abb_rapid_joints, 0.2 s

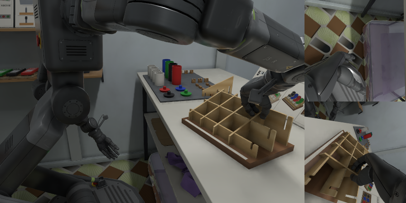R joints 81 93 -95 89 143 -55 -123, 406 -480 853, 47 3 -88, 7 99 8, 13, tips 15 33 124, 23 61 126, 6 61 125, -10 40 66, -22 39 59. L joints -20 3 4 66 59 -22 49, 218 192 410, 46 -74 -48, -18 -61 77, 96, tips 15 12 123, 21 -106 124, 4 -106 125, -13 -107 122, -28 -104 102. Torso joints 247. Base. Camera -132 -796 1091, 48 81 -34, 86 -51 -1
T_ROB_R: MoveAbsJ [80.8,92.9,-94.7,89.3,143.2,-55.5,-123.4], vmax, fine, tool0;
T_ROB_R: g_MoveTo 13.3;
T_ROB_R: Set_thumb [14.9,32.7,124.4];
T_ROB_R: Set_index [23.2,61.2,126.0];
T_ROB_R: Set_middle [6.0,60.9,124.9];
T_ROB_R: Set_ring [-9.8,40.1,65.8];
T_ROB_R: Set_little [-21.5,39.5,59.2];
T_ROB_L: MoveAbsJ [-20.1,3.2,4.2,65.7,58.7,-21.7,49.2], vmax, fine, tool0;
T_ROB_L: g_MoveTo 96.0;
T_ROB_L: Set_thumb [15.1,12.0,123.1];
T_ROB_L: Set_index [21.1,-105.7,124.2];
T_ROB_L: Set_middle [4.0,-106.2,125.3];
T_ROB_L: Set_ring [-12.5,-106.9,121.5];
T_ROB_L: Set_little [-28.1,-104.4,102.2];
Set_torso [246.6];
Set_base [0.0,0.0,0.0];

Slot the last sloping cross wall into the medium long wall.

T_ROB_R: MoveAbsJ [83.0,92.4,-90.1,93.0,137.5,-56.1,-113.1], vmax, fine, tool0;
T_ROB_R: g_MoveTo 14.5;
T_ROB_R: Set_thumb [14.9,31.2,124.4];
T_ROB_R: Set_index [23.2,62.2,125.5];
T_ROB_R: Set_middle [6.0,62.4,124.9];
T_ROB_R: Set_ring [-9.8,40.2,65.6];
T_ROB_R: Set_little [-21.3,39.4,58.5];
T_ROB_L: MoveAbsJ [-20.1,3.2,4.2,65.7,58.7,-21.7,49.3], vmax, fine, tool0;
T_ROB_L: Set_thumb [15.0,11.9,123.1];
T_ROB_L: Set_index [21.1,-105.6,124.3];
Set_base [0.1,0.2,0.0];
